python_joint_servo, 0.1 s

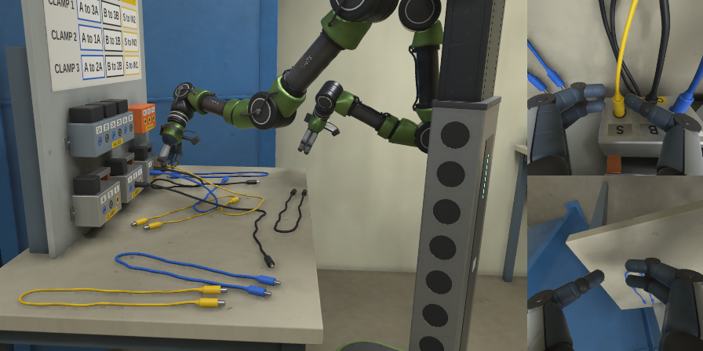R joints -16 -16 132 -38 -90 -95, 434 -185 82, 37 14 -92, -35 94 0, 26, tips 0 -22 129, 12 21 131, -12 21 131. L joints -8 38 61 -42 -105 -65, 702 218 61, 22 8 -97, -35 94 0, 23, tips 0 20 130, 12 -20 131, -12 -19 130. Torso joints 650. Base. Camera -321 1254 405, 52 -82 -25, -84 -54 1
right.servo_j([-0.285, -0.285, 2.309, -0.668, -1.567, -1.650])
right.gripper.move(0.026)
right.move_thumb(0.000, -0.022, 0.129)
right.move_index(0.012, 0.021, 0.131)
right.move_middle(-0.012, 0.021, 0.131)
left.servo_j([-0.143, 0.657, 1.058, -0.734, -1.832, -1.135])
left.gripper.move(0.023)
left.move_thumb(0.000, 0.020, 0.130)
left.move_index(0.012, -0.020, 0.131)
left.move_middle(-0.012, -0.019, 0.130)
torso.move(0.650)
base.move(0.000, 0.000, 0.000)

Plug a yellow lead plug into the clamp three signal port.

right.servo_j([-0.285, -0.285, 2.308, -0.669, -1.566, -1.649])
left.servo_j([-0.147, 0.650, 1.085, -0.737, -1.850, -1.146])
left.move_thumb(0.000, 0.021, 0.130)
left.move_index(0.012, -0.019, 0.131)
left.move_middle(-0.012, -0.019, 0.131)
